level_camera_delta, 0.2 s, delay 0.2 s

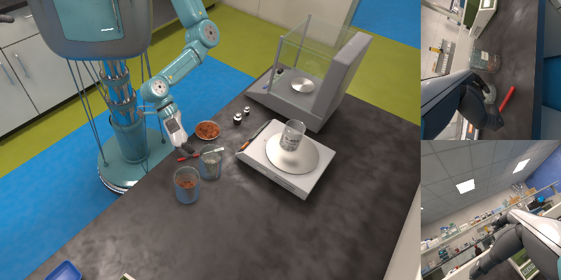R -418 295 537, 99 10 1, 5 -38 -92, 96, tips 15 -12 123, 21 106 124, 4 106 125. L -42 735 578, 43 89 13, -31 1 95, 22, tips 17 -22 106, 17 -72 108, 7 -44 74. Camera 780, 3 76 64, 100 -4 0

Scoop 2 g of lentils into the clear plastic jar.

R500500500 L491433538500499500499t500500500i500500500m500500499
